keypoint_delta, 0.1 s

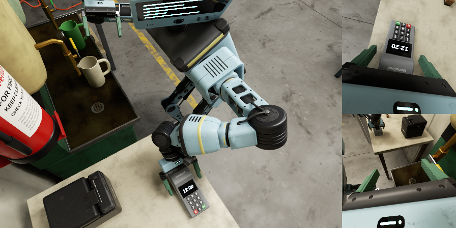R -264 558 692, 14 54 -83, -92 -24 -31, 110. L 45 794 179, 33 75 -58, -86 0 -50, 110. Camera 838, 0 86 51, 100 1 0

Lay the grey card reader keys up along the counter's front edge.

R500500500 L500511500535502522465501482
